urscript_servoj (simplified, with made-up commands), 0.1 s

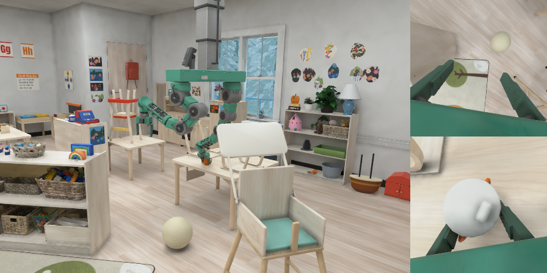R joints 4 13 7 44 122 62 68, 508 -403 543, 24 -55 -80, -92 -39 -1, 69. L joints 23 -60 90 90 115 156 -147, 310 357 937, 7 -2 -100, -84 -53 -5, 104. Torso joints 248. Base. Camera -1696 1327 1370, 78 -60 -20, -61 -79 2
right: servoj([0.0751, 0.2343, 0.1147, 0.7733, 2.1215, 1.0847, 1.1927])
right: rq_move(87)
left: servoj([0.4036, -1.0557, 1.5685, 1.5665, 2.0158, 2.7261, -2.5611])
left: rq_move(0)
set_torso([0.248])
set_base([0.000, 0.000, 0.0000])

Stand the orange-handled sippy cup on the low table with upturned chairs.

right: servoj([0.0749, 0.2361, 0.1144, 0.7725, 2.1195, 1.0851, 1.1926])
right: rq_move(39)
left: servoj([0.4030, -1.0552, 1.5692, 1.5653, 2.0155, 2.7266, -2.5609])
